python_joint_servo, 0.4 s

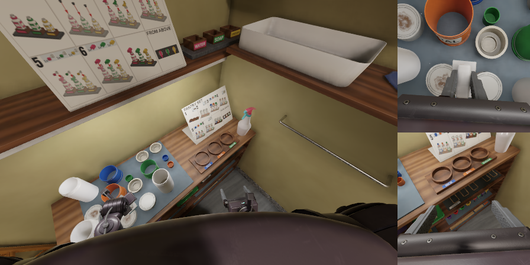R joints -23 54 -71 122 66 -24 26, 267 -195 977, 78 1 -62, 1 -100 0, 104. L joints -39 8 5 112 8 -58 36, 292 340 889, 26 23 -94, 65 -76 0, 23. Torso joints 946. Base. Head -7 53. Camera 125 -9 1649, 60 -7 -80, -12 -99 0
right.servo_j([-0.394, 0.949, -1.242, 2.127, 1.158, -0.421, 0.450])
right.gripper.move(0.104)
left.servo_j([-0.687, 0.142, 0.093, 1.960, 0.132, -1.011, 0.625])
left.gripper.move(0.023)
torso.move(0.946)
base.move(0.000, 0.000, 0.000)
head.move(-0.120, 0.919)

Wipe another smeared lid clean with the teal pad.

left.servo_j([-0.675, 0.086, 0.119, 1.906, 0.279, -1.016, 0.711])
left.gripper.move(0.017)
